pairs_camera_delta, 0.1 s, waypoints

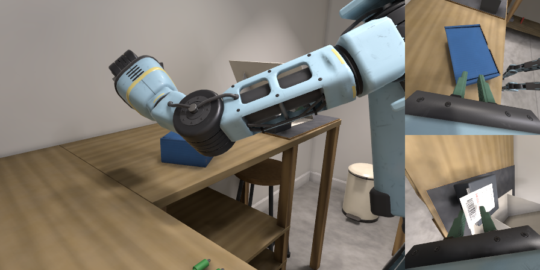R 353 -98 1193, -45 56 70, -50 -80 32, 33. L -92 -46 879, 44 56 70, 74 21 -64, 24. Base. Camera 359, 0 -96 -30

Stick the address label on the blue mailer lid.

R: position x=-4 y=-8 z=+3 rotation rx=+0.1 ry=+0.0 rz=+0.2 grip=-1 | L: position x=+0 y=-1 z=+0 | base forward=+0 left=+0 turn_left=+0.0
